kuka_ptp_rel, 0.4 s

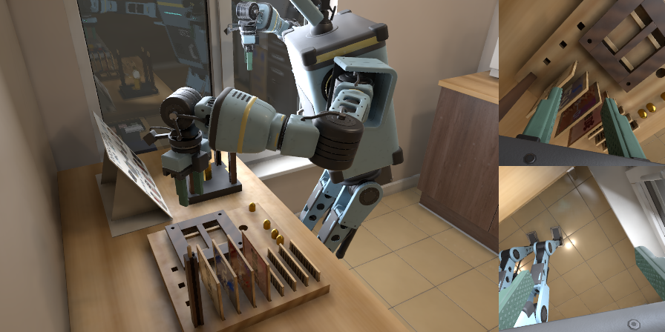R joints 110 93 -62 135 -67 111 -133, 259 -400 346, 0 0 -100, 0 -100 0, 110. L joints 112 70 -85 89 92 -100 -18, 473 484 279, 0 0 -100, -60 -80 0, 44. Torso joints 477. Base. Camera 404 1211 757, -8 -87 -49, -100 10 -1

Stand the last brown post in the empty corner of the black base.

R: PTP_REL {A1 0.27, A2 -0.02, A3 0.28, A4 -0.07, A5 0.24, A6 0.23, A7 0.05}
L: PTP_REL {A1 3.35, A2 0.17, A3 -2.23, A4 -20.57, A5 -2.78, A6 -1.14, A7 -44.38}
SET_torso({t1 -1.3})
